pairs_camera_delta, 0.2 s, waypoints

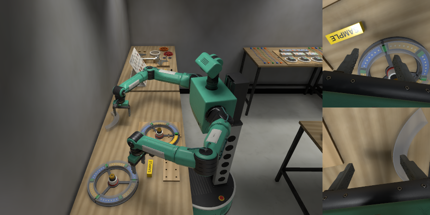R -299 54 1649, 1 82 58, -100 -2 5, 98. L -128 336 1215, 0 81 58, -53 49 -69, 73. Base. Camera 1104, -1 -82 -58

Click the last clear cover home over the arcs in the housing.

R: position x=-39 y=-26 z=+22 rotation rx=+0.3 ry=+0.3 rz=+0.6 | L: position x=+0 y=+0 z=+0 rotation rx=-0.1 ry=+0.0 rz=+0.0 | base forward=+0 left=+0 turn_left=+0.0
